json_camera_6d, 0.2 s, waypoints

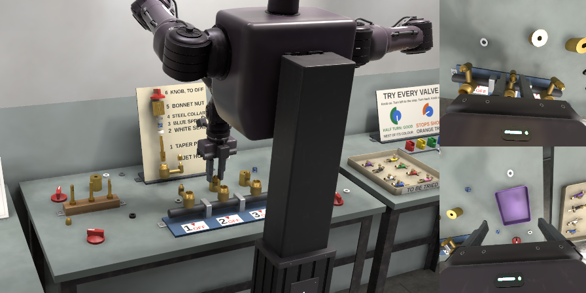R 311 -55 1998, -6 92 40, 94 -8 34, 110. L -14 90 1803, -6 91 40, 85 -16 50, 27. Base. Camera 896, 6 -92 -40
{"right": {"position": [0.311, -0.055, 1.998], "rotation": [-0.344, -0.391, 0.854, 0.937, -0.085, 0.339], "gripper": 0.110}, "left": {"position": [-0.014, 0.090, 1.803], "rotation": [-0.516, -0.373, 0.771, 0.854, -0.156, 0.496], "gripper": 0.027}, "base": [0.000, 0.000, 0.000]}

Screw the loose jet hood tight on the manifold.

{"right": {"position": [0.310, -0.055, 1.997], "rotation": [-0.344, -0.391, 0.854, 0.937, -0.085, 0.339], "gripper": 0.110}, "left": {"position": [-0.014, 0.090, 1.803], "rotation": [-0.905, -0.222, 0.362, 0.420, -0.341, 0.841], "gripper": 0.027}, "base": [0.000, 0.000, 0.000]}
